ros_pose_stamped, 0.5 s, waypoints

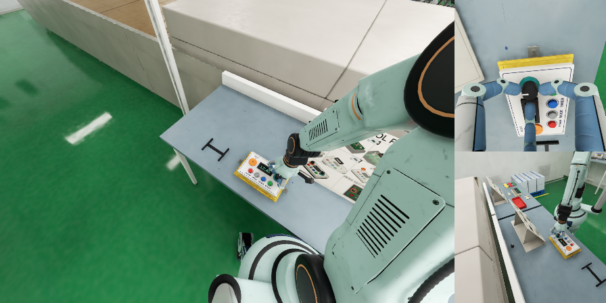R 313 24 909, 1 0 -100, -41 91 -1, 32, tips 0 -25 132, 21 11 132, -21 12 132. Base. Camera 38 218 1536, 51 6 -86, 12 -99 0
pose: {position: {x: 0.3125, y: 0.0244, z: 0.9091}, orientation: {x: -0.212, y: 0.977, z: -0.002, w: 0.005}}
gripper: {position: 0.0323}
thumb: {thumb_x: 0.0000, thumb_y: -0.0247, thumb_z: 0.1317}
index: {index_x: 0.0208, index_y: 0.0113, index_z: 0.1317}
middle: {middle_x: -0.0210, middle_y: 0.0117, middle_z: 0.1320}
base: {forward: 0.0000, left: 0.0000, turn_left: 0.000}

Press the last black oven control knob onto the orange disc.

pose: {position: {x: 0.3231, y: 0.0246, z: 0.9430}, orientation: {x: -0.210, y: 0.978, z: -0.006, w: 0.000}}
gripper: {position: 0.0398}
thumb: {thumb_x: 0.0000, thumb_y: -0.0290, thumb_z: 0.1325}
index: {index_x: 0.0255, index_y: 0.0140, index_z: 0.1326}
middle: {middle_x: -0.0248, middle_y: 0.0144, middle_z: 0.1323}
base: {forward: -0.0001, left: 0.0000, turn_left: 0.000}
